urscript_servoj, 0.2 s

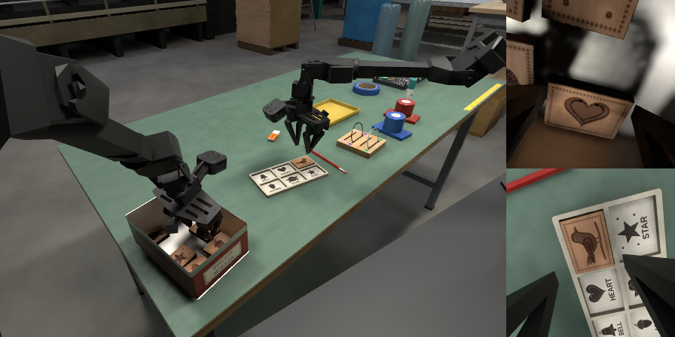R joints 39 53 42 1 85 -49, 505 -106 68, -1 2 -100, -100 4 1, 48. L joints 30 21 111 15 37 -48, 416 228 19, 10 -23 -97, 92 38 0, 61. Camera -10 339 474, 71 -40 -58, -51 -86 -2
servoj([0.6800, 0.9198, 0.7268, 0.0181, 1.4897, -0.8566]) # right
rq_move(70) # right
servoj([0.5264, 0.3748, 1.9322, 0.2534, 0.6423, -0.8392]) # left
rq_move(20) # left

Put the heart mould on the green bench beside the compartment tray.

servoj([0.5265, 0.3766, 1.9322, 0.2556, 0.6440, -0.8452]) # left
rq_move(85) # left
